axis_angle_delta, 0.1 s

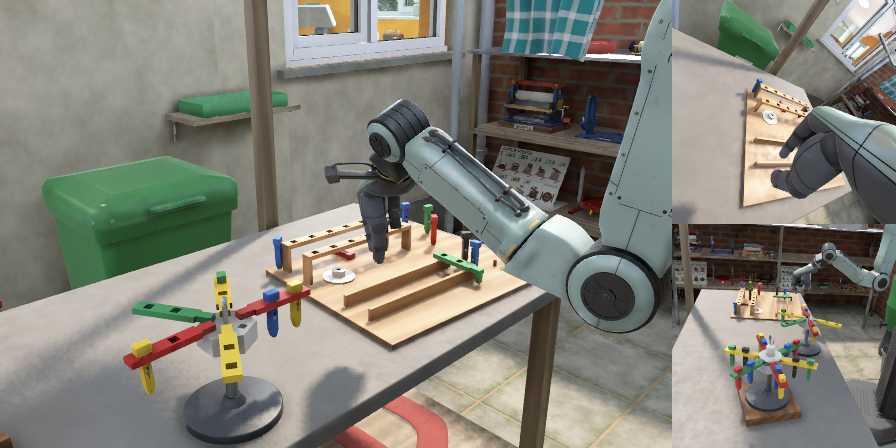R 523 133 182, 1 -5 -100, 95 -31 2, 11, tips 19 35 148, 21 77 150, 8 52 90, -13 49 80. Base. Camera -337 587 582, 86 -38 -34, -41 -91 -2

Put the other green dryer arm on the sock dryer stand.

position: 1.5 -4.5 -1.0; rotation: -0.15 0.05 -0.99 9.1; gripper: 1.1; thumb: 0.0 0.1 0.0; index: 0.0 -0.1 0.0; middle: 0.0 0.0 0.0; ring: 0.0 0.0 0.0
base: 0.0 0.0 0.0
